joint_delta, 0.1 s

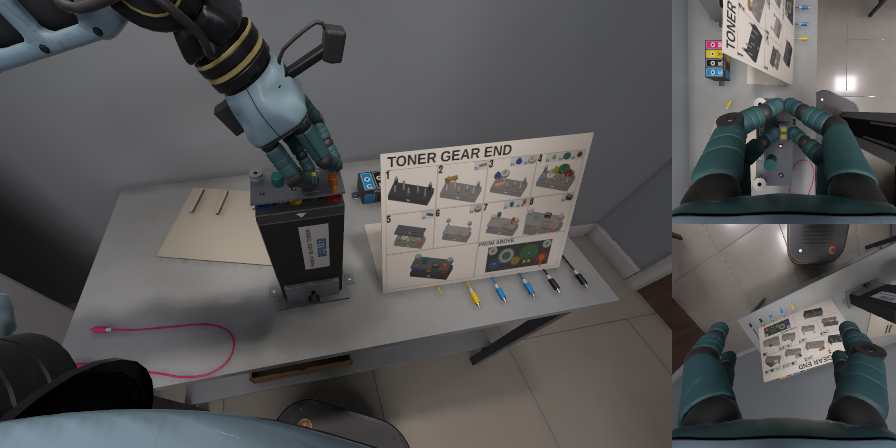R joints 158 49 -116 94 -45 114 135, 362 -250 495, 0 0 -100, 0 100 0, 112, tips 19 -66 131, 19 66 131, -19 66 131, -19 -66 131. L joints 122 61 -91 126 -63 74 -88, 385 106 357, 20 -42 -88, -91 -42 -1, 0, tips 18 6 130, 19 -7 130, -19 -12 131, -19 12 131. Torso joints 624. Base. Camera 125 18 596, 59 15 -79, 25 -97 0

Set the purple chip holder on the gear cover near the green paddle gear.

R500501500501500500500500 L492504497509495491500501t500498499i500503498m500507498r500493498 B500500500
